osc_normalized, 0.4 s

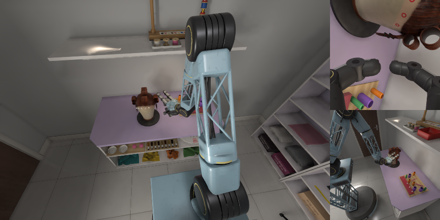R 708 81 199, 70 39 -60, 56 22 80, 13, tips 0 -19 158, 30 120 162, 0 17 160, -30 119 162. Base. Camera 18 191 939, 66 -10 -74, -15 -99 0

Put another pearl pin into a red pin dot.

[0.105, -0.400, -0.116, -0.355, -0.039, 0.508, 0.84, 0.000, 0.000, 0.000, 0.000, 0.000, 0.000, 0.000, 0.000, 0.000, 0.000, 0.010, -0.009, 0.000, 0.000, 0.000]
